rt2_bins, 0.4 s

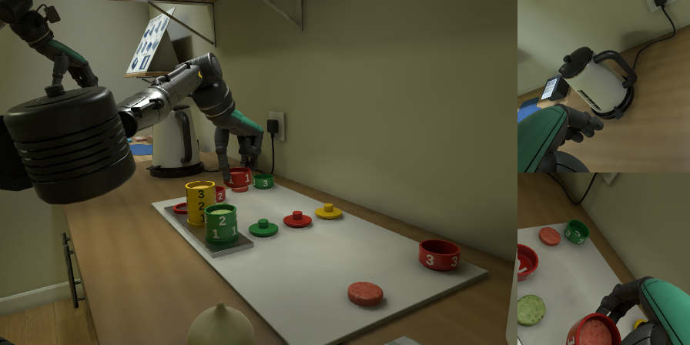R 491 -415 118, 0 -1 -100, 100 -9 0, 49, tips 15 15 124, 24 79 125, 7 79 125, -9 40 58, -21 40 53. L 452 21 272, 0 0 -100, -100 0 0, 96, tips 15 12 123, 21 -106 124, 4 -106 125, -13 -107 122, -28 -104 102. Base. Camera -149 -856 305, 83 50 -24, 51 -86 -4

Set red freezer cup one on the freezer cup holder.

0 122 184 149 129 127 128 163 128 128 128 128 128 128 128 128 128 127 129 126 128 129 127 128 128 128 128 128 128 0 128 128 128 128 128 128 128 128 128 128 128 128 128 128 128 128 128 128
